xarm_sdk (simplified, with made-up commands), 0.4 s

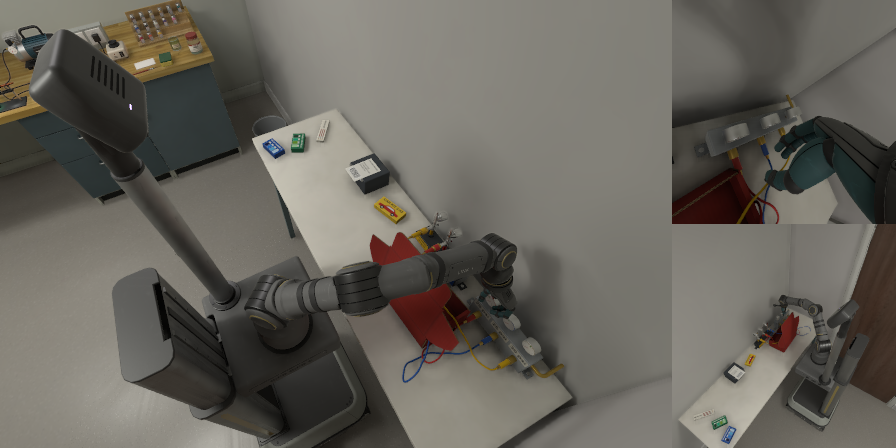R 544 -210 184, -16 23 -96, 36 -89 -27, 25, tips 12 20 104, 20 58 106, 6 58 105. Base. Camera 86 -365 1042, 22 54 -82, 89 -45 -6
arm.set_servo_cartesian([543.6, -210.1, 183.8, -164.1, 3.1, 23.1])
arm.set_gripper_position(267)
arm.move_thumb(12.1, 20.5, 104.0)
arm.move_index(20.0, 58.3, 105.5)
arm.move_middle(5.6, 58.4, 105.4)
base.move(0.0, 0.0, 0.0)

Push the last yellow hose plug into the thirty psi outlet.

arm.set_servo_cartesian([537.2, -113.8, 220.2, -167.7, 8.1, 41.0])
arm.move_thumb(12.2, 20.6, 104.1)
arm.move_index(20.2, 58.7, 105.5)
arm.move_middle(5.6, 58.5, 105.4)
